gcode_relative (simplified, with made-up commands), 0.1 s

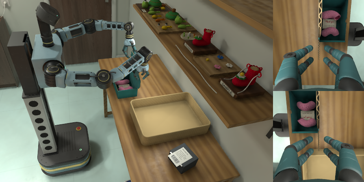R 616 -142 214, 0 26 -97, 100 0 0, 27, tips 19 -22 131, 19 22 131, -19 22 131, -19 -22 131. L 616 145 214, 0 -26 -97, -100 0 0, 27, tips 19 22 131, 19 -22 131, -19 -22 131, -19 21 131. Base. Camera 211 -1249 1070, 25 72 -64, 96 -28 7

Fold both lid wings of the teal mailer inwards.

T1 G91 G1 X0.4 Y1.1 Z-2.6 A0.0 B0.0 C0.0 S27.4
T2 G91 G1 X-0.7 Y-0.3 Z-2.3 A0.0 B0.0 C0.0 S27.9
